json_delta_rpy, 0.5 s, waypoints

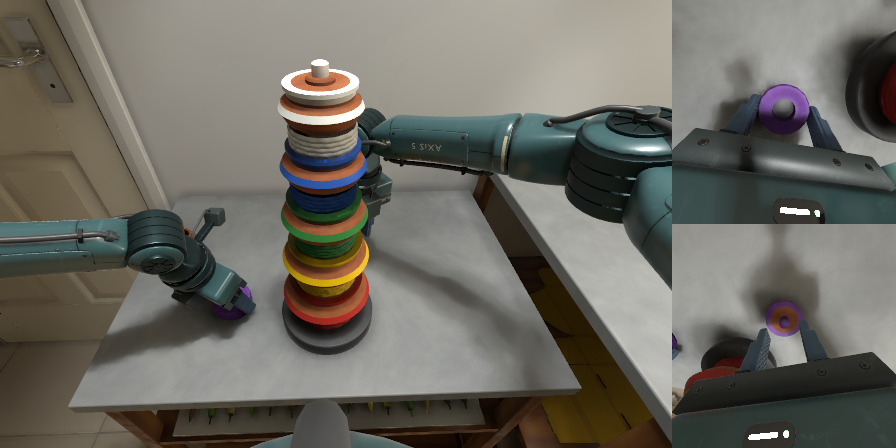R 563 -55 61, 3 2 -100, 50 -87 0, 42. L 454 165 21, 28 -17 -94, -50 -87 0, 65. Base. Camera 113 -3 493, 74 -3 -67, -4 -100 0

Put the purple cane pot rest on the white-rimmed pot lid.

{"left": {"position": {"x": -1.6, "y": -2.8, "z": 60.9}, "grip": 0.51}}
